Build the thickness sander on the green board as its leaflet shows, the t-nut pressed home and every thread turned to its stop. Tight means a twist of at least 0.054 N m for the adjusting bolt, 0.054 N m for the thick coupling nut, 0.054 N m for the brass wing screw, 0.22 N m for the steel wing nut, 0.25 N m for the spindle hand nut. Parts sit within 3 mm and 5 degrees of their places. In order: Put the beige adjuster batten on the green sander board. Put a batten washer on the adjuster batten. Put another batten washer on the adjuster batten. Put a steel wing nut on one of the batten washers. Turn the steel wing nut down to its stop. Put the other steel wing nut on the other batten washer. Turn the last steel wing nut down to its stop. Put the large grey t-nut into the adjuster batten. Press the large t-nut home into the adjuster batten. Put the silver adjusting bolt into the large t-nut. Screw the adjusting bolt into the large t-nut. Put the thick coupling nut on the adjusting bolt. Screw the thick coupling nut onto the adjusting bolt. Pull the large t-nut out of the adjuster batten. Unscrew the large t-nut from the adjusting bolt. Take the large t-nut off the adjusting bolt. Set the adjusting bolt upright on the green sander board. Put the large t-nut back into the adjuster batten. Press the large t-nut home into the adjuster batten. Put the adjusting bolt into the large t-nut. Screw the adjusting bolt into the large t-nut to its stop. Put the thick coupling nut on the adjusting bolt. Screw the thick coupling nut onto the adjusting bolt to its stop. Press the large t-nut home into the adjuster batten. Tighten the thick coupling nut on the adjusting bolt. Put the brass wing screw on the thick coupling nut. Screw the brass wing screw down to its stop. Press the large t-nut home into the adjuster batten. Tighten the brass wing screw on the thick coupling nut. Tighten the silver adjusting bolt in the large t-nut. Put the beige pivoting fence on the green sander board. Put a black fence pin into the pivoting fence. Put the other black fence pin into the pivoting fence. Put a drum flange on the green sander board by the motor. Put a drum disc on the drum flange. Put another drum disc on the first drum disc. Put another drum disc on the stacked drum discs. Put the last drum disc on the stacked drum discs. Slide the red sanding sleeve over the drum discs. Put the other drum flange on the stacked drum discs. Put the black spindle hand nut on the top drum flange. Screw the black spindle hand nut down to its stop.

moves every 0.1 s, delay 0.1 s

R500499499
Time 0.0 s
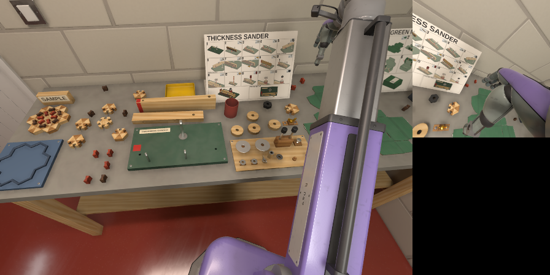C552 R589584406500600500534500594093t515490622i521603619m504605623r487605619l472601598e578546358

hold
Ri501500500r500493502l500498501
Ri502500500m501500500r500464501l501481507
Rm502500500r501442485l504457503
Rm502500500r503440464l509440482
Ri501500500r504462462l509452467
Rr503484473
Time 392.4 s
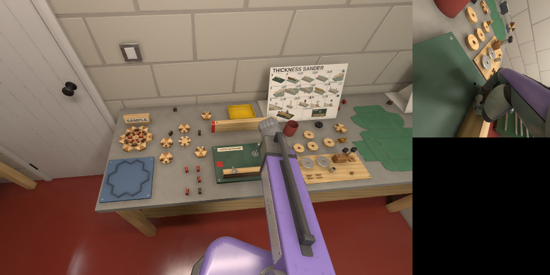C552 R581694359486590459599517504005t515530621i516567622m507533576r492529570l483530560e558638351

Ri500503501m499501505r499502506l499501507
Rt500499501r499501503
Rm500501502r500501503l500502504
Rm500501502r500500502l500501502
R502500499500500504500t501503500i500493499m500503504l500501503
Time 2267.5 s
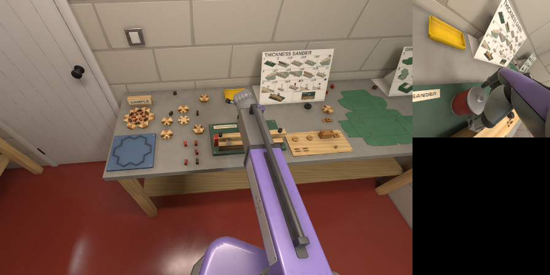C552 R552679416511599490565501576042t515506622i515589622m506536585r492531577l482532568e534626372

Rl500500503
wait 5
R500494499
R500489499
R500485499500500499500
R501484499
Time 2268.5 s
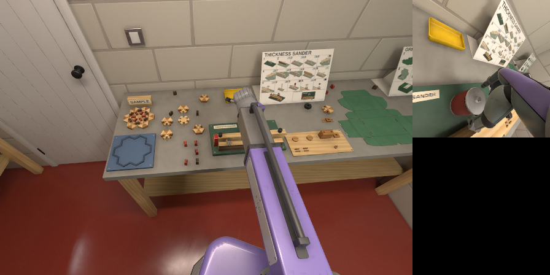C552 R552676416511599490565501576042t515506622i515589622m506536586r492531578l482532570e534625372

R501480499
R501478499
R500484499
hold
hold
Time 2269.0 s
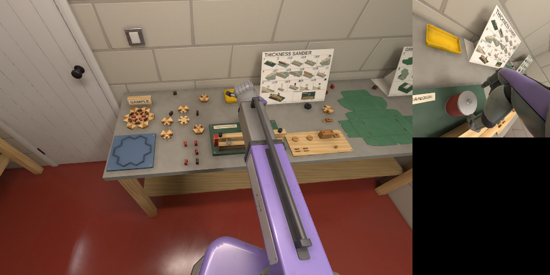C552 R552668416511599490565501576042t515506622i515589622m506536586r492531578l482532570e533618372

hold
B503500500
B513502500
B526504500
B539507500
B547508500
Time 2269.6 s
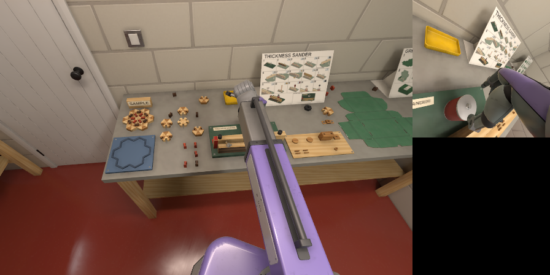C552 R552668417512599490565500576042t515506622i515589622m506536586r492531578l482532570e533618374

B553509500
B554509500
B550508500
B540506500
B529505500
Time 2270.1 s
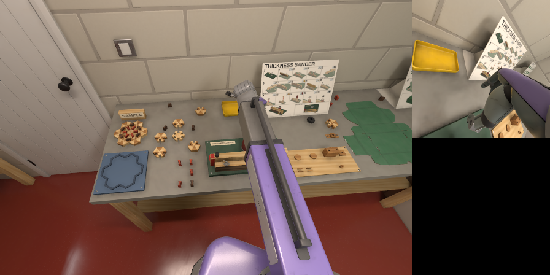C552 R552669416511599489565501576042t515506622i515589622m506536586r492531578l482532570e533618372

B516503500
hold
hold
hold
hold
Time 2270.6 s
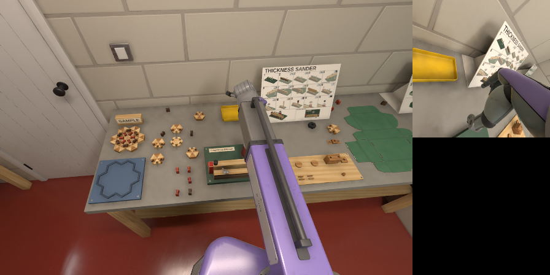C552 R552668416511599490565501576042t515506622i515589622m506536586r492531578l482532570e533617372

hold
hold
R517502500501499501500i499499500
R534506502502498503500t500503500i499496500
R549509504503498503500t500504500i500495500
